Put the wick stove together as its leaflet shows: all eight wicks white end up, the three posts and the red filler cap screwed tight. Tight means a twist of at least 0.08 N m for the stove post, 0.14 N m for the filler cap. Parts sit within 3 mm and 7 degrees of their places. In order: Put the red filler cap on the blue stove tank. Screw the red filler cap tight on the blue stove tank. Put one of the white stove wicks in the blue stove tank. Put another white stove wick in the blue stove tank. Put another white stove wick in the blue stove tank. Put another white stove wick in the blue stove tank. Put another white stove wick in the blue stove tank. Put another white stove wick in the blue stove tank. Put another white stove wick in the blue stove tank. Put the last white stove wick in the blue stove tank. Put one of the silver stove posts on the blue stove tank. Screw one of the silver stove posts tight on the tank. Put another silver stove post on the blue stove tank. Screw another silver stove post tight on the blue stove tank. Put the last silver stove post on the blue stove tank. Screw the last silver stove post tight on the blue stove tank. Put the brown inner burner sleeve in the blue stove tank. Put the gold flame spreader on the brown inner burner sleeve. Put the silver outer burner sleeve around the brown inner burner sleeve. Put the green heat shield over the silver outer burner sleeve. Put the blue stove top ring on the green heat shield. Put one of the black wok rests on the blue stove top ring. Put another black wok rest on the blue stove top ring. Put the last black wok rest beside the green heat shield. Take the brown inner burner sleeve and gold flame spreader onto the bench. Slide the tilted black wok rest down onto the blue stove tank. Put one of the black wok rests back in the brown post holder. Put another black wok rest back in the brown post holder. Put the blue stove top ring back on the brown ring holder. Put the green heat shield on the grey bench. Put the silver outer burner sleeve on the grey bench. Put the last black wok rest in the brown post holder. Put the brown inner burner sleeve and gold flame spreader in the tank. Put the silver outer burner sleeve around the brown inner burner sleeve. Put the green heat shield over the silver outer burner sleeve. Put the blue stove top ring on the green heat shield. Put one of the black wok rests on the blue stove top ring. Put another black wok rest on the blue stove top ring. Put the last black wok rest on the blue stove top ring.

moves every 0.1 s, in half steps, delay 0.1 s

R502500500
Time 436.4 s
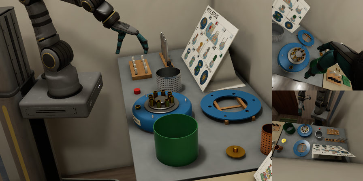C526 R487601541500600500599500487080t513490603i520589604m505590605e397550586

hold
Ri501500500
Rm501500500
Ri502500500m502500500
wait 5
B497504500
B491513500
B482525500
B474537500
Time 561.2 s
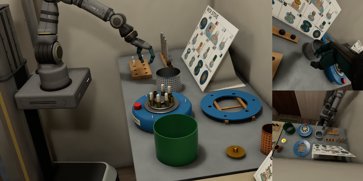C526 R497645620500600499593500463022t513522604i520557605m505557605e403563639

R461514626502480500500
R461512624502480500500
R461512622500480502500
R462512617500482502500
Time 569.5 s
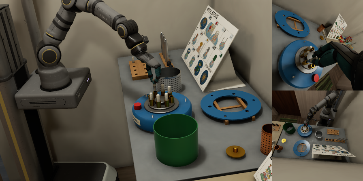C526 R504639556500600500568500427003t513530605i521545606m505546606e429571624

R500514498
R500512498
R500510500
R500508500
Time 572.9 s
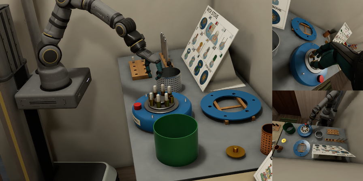C526 R505639568500600500581500441023t513521605i520557605m505557605e422566624

R498514647500434502500
R494516656500430502500
R492514660502430502500
R489514663502430500500
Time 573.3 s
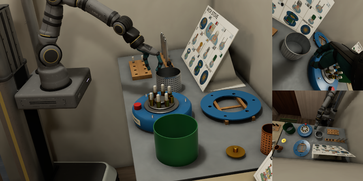C526 R505641593500600499597500475023t513521605i520557605m505557605e412562623

R489514663502428500500
R485516662502428500500
R483516662502428502500
R480516661502430502500
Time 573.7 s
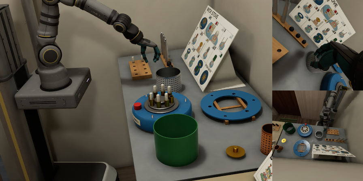C526 R502644622500600499598500519023t513521605i520557605m505557605e408561622

R478514661502430502500e517508525
R476514658502430500500e522510530
R474514652502432500500
R474514638502438500500
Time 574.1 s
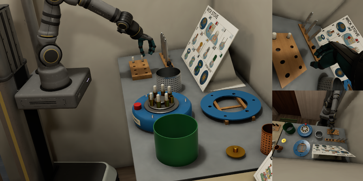C526 R498647650500600499582500558023t513521605i520557605m505557605e411562626

R477512621502446502500
R479512602502456502500
R483514583502464502500
R488518555502474500500
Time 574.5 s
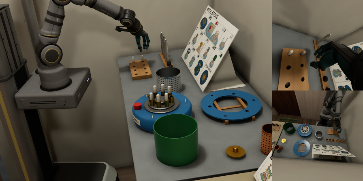C526 R494649673500600499557500582023t513521605i520557605m505557605e416564631

R494518532500484500500
R497514515
R499510506500498500500
hold
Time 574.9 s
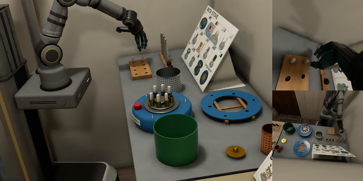C526 R492652681500600499546501589023t513521605i520557605m505557605e419566634

hold
hold
R498508498
R496520501
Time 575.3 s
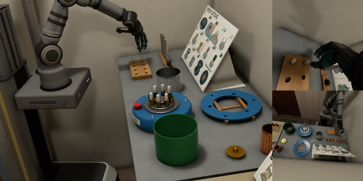C526 R492653681500600499546500589023t513521605i520557605m505557605e419567634

R496534501
R496540501502498502500
R498540498
R500536498t500505500i500497500m500497500
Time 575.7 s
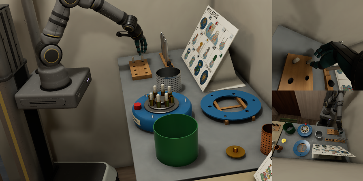C526 R491659682500600500546500589023t513521605i520557605m505557605e421568634

R500530498t500507500i500495500m500495500
R500522498i500495500
R500512498t500506500i500495500m500495500
Rt500506500i500495500m500495500
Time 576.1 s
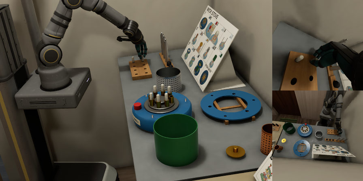C526 R491664682500600500545500589012t513527605i520552605m505553605e424570634

Rt500506500i500494500m500495500
Ri500494500
Rt500501499i500494499m500500499
Rt500505499i500498500m500498499
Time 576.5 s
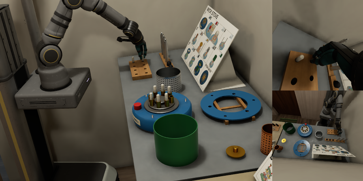C526 R491664682500600500545500589005t513531606i520546606m505550606e424570634

Rt500509497i499498499m500495498
Rt500512497m500494498
hold
Rt500507498i500498499m500495498
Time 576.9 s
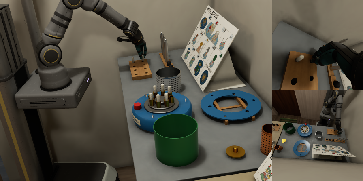C526 R491664682500600500545500589003t513532605i520546605m505550606e424570634

Rt500502499i500499499m500498499
R500496498t500499500i500501500m500501500
Rt500498500
Rt500498500i500502501m500502500
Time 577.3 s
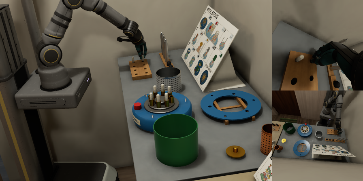C526 R491664682500600500545500589005t513531605i520546605m505551606e424570634

Rt500497500i500503500m500502500
Rt500494500i500507500m500506500
Rt500491499i500510499m500508499
Ri500508500m500505499
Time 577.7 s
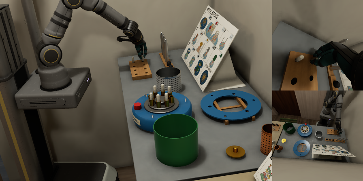C526 R491664682500600500545500589013t513527605i520551605m505555606e424570634

Rt499496499m500500499
hold
hold
R502486500
R502470498
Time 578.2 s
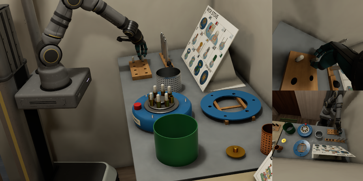C526 R491664682500600500545500589023t513522604i520557605m505557605e424570634

R500454498
R500448498
R500454498
R500466498
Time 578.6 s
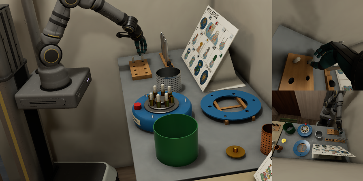C526 R491658682500600501545500589022t512522604i520557605m505557605e421568634

R502480498
R502488500
hold
R500496498
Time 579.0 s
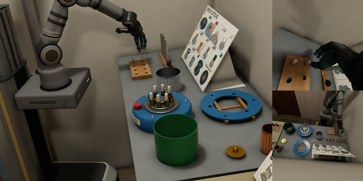C526 R491653682500600500545500589022t512522604i520557605m505557605e419566633

hold
hold
hold
R502510498
R502520498
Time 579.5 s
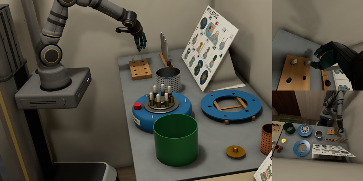C526 R491653682500600500545500589022t512522604i520557605m505557605e419566633

R502534498
R500540498
R500542498
R502538498500500498500t500502500i500497500m500498500
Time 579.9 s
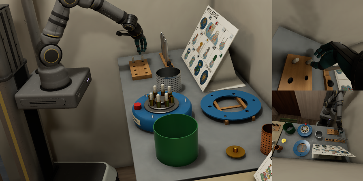C526 R492658681500600500545500589022t512522604i520557605m505557605e421568634

R502530498t500504500i500495500m500496500e512510510
R502522498t500504500i500495500m500496500
Rt500504500i500494500m500496500
R500504498t500503500i500494500m500496500
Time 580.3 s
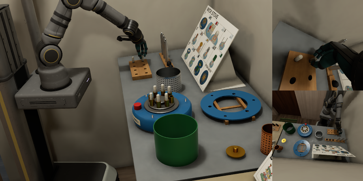C526 R492664681500600500545500589016t513525604i520553606m505554605e424570635

Rt500503500i500494500m500496500
Rt500504500i500494499m500496500
Ri500494499m500496500
Rt500500501i500495500m500495500
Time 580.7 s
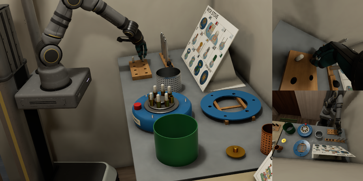C526 R492664681500600500545500589007t513528604i520547606m505549605e424570635

Rt500502500i500499500m500499500
Rt501507498i499499499m500499499
Rt501511496i499497498m500498498
Rt501507498i500503501m500498499
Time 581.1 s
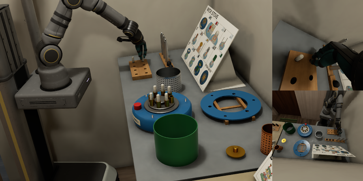C526 R492664681500600500545500589005t513528605i520543606m505548606e424570635

Rt500501500i500501500m500499500
Rt500498501m500500501
R500498498t500497501i500501500m500501500
Rt500496500m500502500
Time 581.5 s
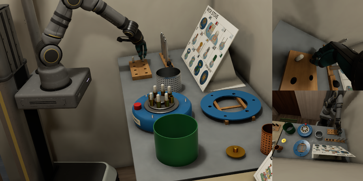C526 R492664681500600500545500589005t513528605i520544606m505549606e424570635

Rt500496500i500503501m500503500
Rt500494500i499507500m500505500
Rt500493500i500513500m500508500
Rt500497499i500511499m500506499
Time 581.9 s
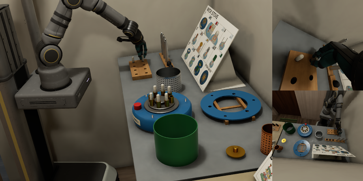C526 R492664681500600500545500589013t512524605i520547607m505552606e424570635

Ri500507499
Rt500501500i500502499
Rt500501500
Rt500504500i500496500m500498500
Rt500506500i500495500m500496500
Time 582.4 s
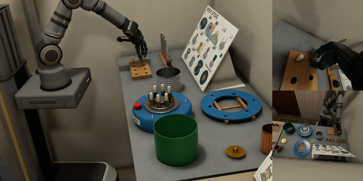C526 R492664681500600500545500589024t512521605i520557605m505558605e424570635

R502500500i500495500m500496500
Rt500505500i500495500m500496500
Rt500505500i500495500m500496500
R500500498t500505500i500495500m500496500
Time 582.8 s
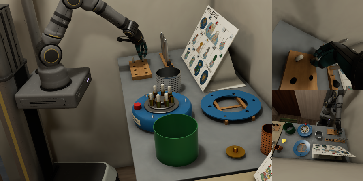C526 R492664681500600500545500589013t513526605i520552605m505553605e424570635

Rt500505500i500494500m500496500
Rt500505500i500494500m500496500
Rt500501500i500496500m501500500
Rt501506498i500498499m500499499
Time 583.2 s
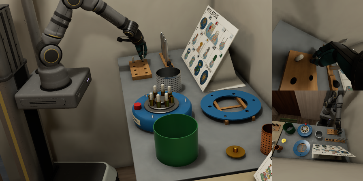C526 R492664681500600500545500589005t513530605i520547606m505550605e424570635

Rt501510496i499497498m500497498
Rt501513495i499496497m499495497
R500496498t501511496
R500484498i499494498m500493498
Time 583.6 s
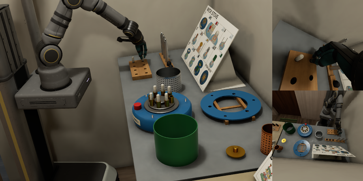C526 R492664681500600500545500589003t513532604i520546605m505550605e424570635

R500468498i499495499
R500448498500502500500
R501436494
R505440475500508500500
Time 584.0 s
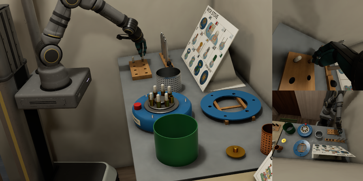C526 R492660681500600500546500589002t513532604i521545605m506550606e422568634

R511454451500512500500
R518470423500520500500
R520476404500524502500
R525478387500528502500
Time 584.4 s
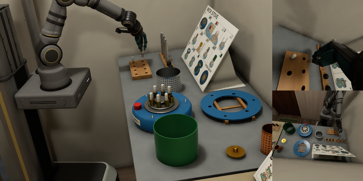C526 R493651675501600500551500586002t513532604i521545605m506550606e417565631

R525478379500532500500
R524476373500534500500
R522476371500534500500
R520474370500534500500
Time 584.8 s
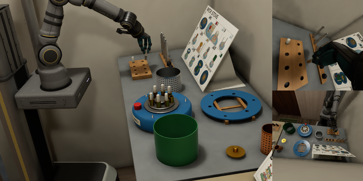C526 R497647654501600500567499575002t513532604i521545605m506550606e414563626

R520476370500534500500m499493496
R518476370498534500500
R516476371498534500500
R511476369500534500500
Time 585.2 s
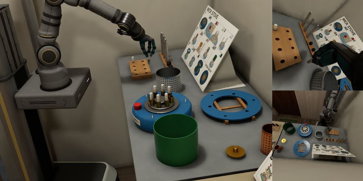C526 R501643631501600501581499559002t513532604i521545605m505550605e412562622

R509474368500536500500
R505476369500536500500
R503476371498534500500
R503476369500534500500e515506491
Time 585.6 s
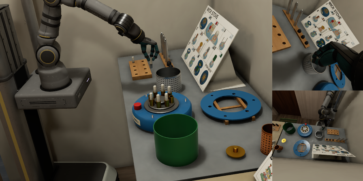C526 R503638608500600501591499541002t513532604i520545605m505550605e411562618

R501474369500534500500
R499474370500536500500
R495476371498536500500
R493476371498534500500
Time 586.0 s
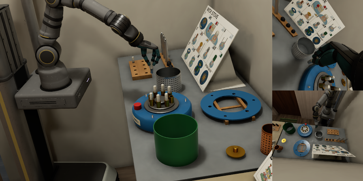C526 R503634585500600501598499521002t513532604i520545605m505550605e415563616

R492478373500534500500
R490486384500530500500
R490498396500528500500
R490518418498522500500
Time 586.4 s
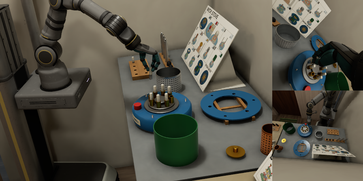C526 R501630563500600501600500500002t513532604i520545605m505550605e420566612

R494534438498518500500
R495540462
R498534480500506500500
R498522492
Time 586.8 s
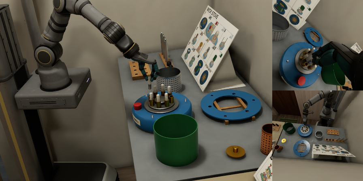C526 R500635551500600500599500489002t513532604i520545605m505550605e424569608

R500512498
R500506500
hold
hold
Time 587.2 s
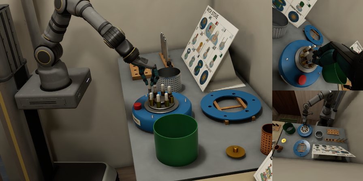C526 R500638550500600500599500487002t513532604i520545605m505550605e425569607

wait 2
R502502500
R502504502
R502508502
R502510502
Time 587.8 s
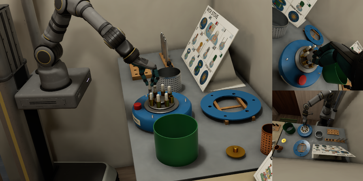C526 R500638550500600500599500487002t513532604i520545605m505550605e425569607

R502514500
R500514500
R500514500
R500510500
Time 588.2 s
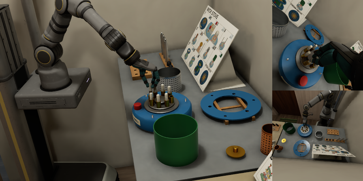C526 R500641550500600500599500487002t513532604i520545605m505550605e425570607

hold
hold
hold
R500506498
R500512498
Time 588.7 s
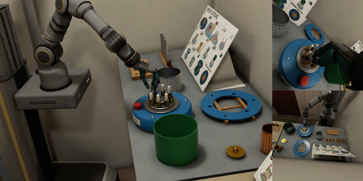C526 R500642550500600500599500487002t513532604i520545605m505550605e426570607

R500518498
R500518500t500507498i499497498m500495498
R500516500t500502499i499499499m500498499
R500514500t500499500i500501500m500501500
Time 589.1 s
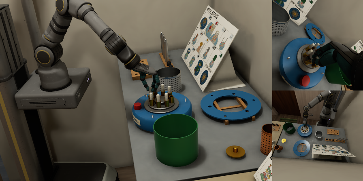C526 R500645550500600500599500487002t513532604i520545605m505550605e426571606

Rt500499500i500502501m500502500
Rt500499500i500502500m500502500
Rt500498500i500503500m500503500
Rt500495500i500507500m500506500
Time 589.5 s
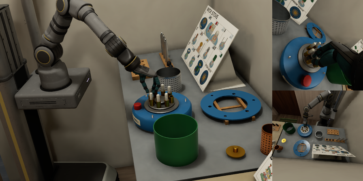C526 R500646550500600500599500487006t513530605i520546606m505551605e427571606

Rt500494499i500508500m500505500
Rt500495500m500502500
hold
hold
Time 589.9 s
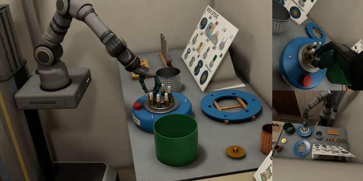C526 R500646550500600500599500487018t513524604i520554605m505556605e427571606

R500482500
R500464502t500498500i500502500m500501500
R504454511
R507458525500498500500e488488523
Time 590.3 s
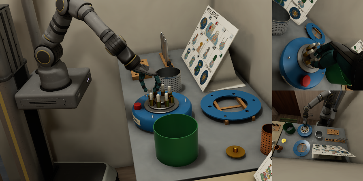C526 R500644550500600500599500487020t513523605i520555605m505556605e426570606

R512472549
R514488571500498500500
R516500595500496500500
R515506611
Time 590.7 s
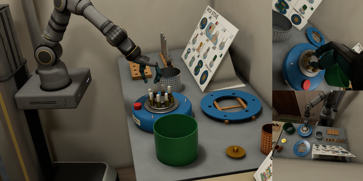C526 R502638557500600500599500488022t513521604i520557605m505557605e423568611

R514510624500494500500
R509512629500494500500
R505512629500494500500
R501512630500494500500
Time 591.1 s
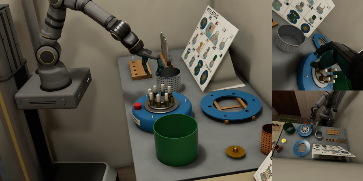C526 R504640578500600500600500491022t513521604i520557605m505557605e417564617

R497512631
R493512632502494500500
R489512631502494500500
R482512630
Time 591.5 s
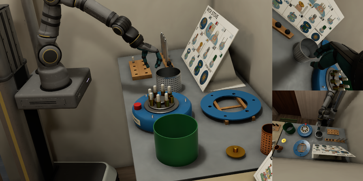C526 R504642602501600500600499494022t513521605i520557605m505557605e410561622

R479512630500494500500
R474510629
R472512628500494500500e477498527
R466512627
